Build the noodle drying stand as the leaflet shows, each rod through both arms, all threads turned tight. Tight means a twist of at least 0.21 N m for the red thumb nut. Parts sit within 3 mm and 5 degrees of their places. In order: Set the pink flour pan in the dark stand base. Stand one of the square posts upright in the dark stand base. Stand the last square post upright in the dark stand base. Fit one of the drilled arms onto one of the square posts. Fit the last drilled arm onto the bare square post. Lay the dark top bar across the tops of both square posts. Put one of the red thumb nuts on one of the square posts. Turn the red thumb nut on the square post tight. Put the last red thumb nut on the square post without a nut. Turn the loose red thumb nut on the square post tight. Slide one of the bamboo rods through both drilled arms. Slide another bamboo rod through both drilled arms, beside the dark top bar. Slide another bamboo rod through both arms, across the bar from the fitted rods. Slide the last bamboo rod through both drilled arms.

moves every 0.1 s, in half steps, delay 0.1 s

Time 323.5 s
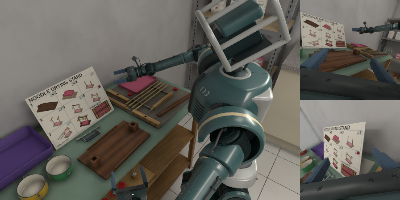C537 R449682546403522493495508600110e573644546 L475701397478486597597504523110e506647306

R539504674517546469500e507518494
R555504661515542469500e505518495
R569508645508538469500e507518494
R581514628502534468500e507518494
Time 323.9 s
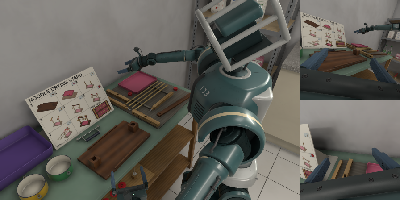C537 R458685582414543528530498595110e575646546 L475701397478486597597504523110e506647306

R589518609498530468500e507514494
R594520591494526469500e507514494
R596522574489522472500e509512494
R594526558485520475500e507510496
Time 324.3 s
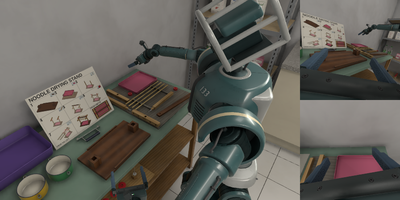C537 R476689606435561545549490586110e577649545 L475701397478486597597504523110e506647306

R590526545484516477500e507510496
R583526532482512480500e507510496
R578524521481510484500e510506497
R570520515482508486500e507506496
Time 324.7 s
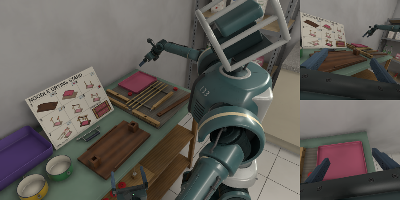C537 R495695616452576543558491581110e579651544 L475701397478486597597504523110e506647306

R562518509484506488500e506504498
R550516503485506489500e504504499
R542514501488504493500e504502499
R533510500490502494500e504502499
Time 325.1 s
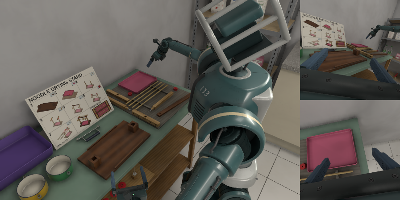C537 R508699618461585535561496579110e581652543 L475701397478486597597504523110e506647306

R527508499493502496500e502502499
R516506498495502497500
hold
R502500499498500501500
